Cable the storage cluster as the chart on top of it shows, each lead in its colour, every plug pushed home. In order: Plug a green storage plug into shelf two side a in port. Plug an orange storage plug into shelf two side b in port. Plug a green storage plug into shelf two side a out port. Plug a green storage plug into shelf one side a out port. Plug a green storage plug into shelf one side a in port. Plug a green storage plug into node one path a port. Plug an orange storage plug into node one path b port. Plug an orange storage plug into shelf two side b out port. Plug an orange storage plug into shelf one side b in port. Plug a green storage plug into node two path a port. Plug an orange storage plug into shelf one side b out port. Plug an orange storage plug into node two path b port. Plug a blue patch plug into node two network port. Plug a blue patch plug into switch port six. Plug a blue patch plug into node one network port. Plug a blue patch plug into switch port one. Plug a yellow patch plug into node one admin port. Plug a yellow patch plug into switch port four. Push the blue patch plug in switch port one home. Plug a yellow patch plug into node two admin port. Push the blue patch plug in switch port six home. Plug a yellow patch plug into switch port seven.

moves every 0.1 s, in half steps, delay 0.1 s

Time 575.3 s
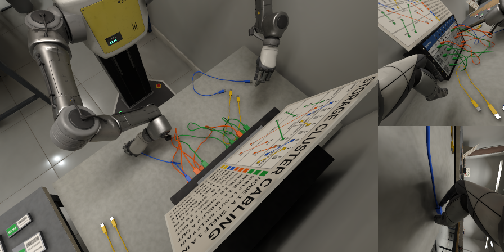C568 R425737319436570532455500411014t515529635i516572636m507547580r489543571e416633302 L573692381493597476511525596011t515469634i516430635m507453580r489457571e556603486

Rt501507500i501494500
Rt501508500
Rt502509499i501493499
R496504502t502510499i501491499
Rt502512498
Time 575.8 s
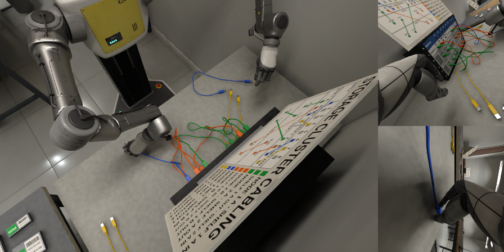C568 R425737319436570532455500411012t515530636i516571636m507547580r489543571e416633301 L574692381493597476511525596011t515469634i516430635m507453580r489457571e556604486

Ri501491499
Rt502510499i502490499
Rt502510499i502489499
Rt502510499i502488499
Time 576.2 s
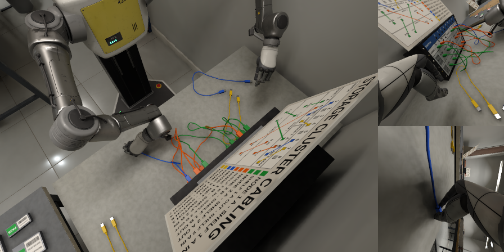C568 R425736319436570532455500411007t516535636i516568637m507547580r489543571e416633301 L573692381493597476511525596011t515469634i516430635m507453580r489457571e556603486

Ri502488498
Rt502519494i503481494m500500499r500500499
Rt504529490i505474490m500500497r500500497
Rt505537485i506468485m500500496
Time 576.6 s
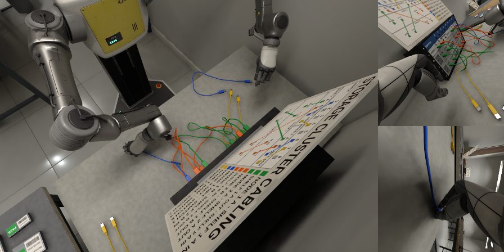C568 R425736319437570532455500411001t516537636i517561637m507547580r489543570e416633301 L574692381493597476511525596011t515469634i516430635m507453580r489457571e556603486

R496504500t504535486r500500497
R496492500t504534486m500500497r500500497
R496480500t504534486m500500497r500500497
R498472500t504530488i505472488m500500497r500500497
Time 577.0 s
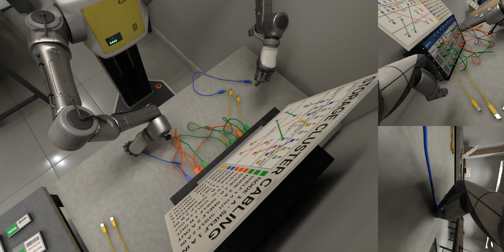C568 R425735319437570532455500411000t516539636i518561637m507547575r489543566e416632301 L574692381493597476511525596011t515469634i516430635m507453580r489457571e556604486

R498472502t502522492i503480492m500500497r500501497
R496482502t502518494i502483494m500500497r500501497
R498492500t502518494m500500497r500501497
Rt502518494m500500497r500501498
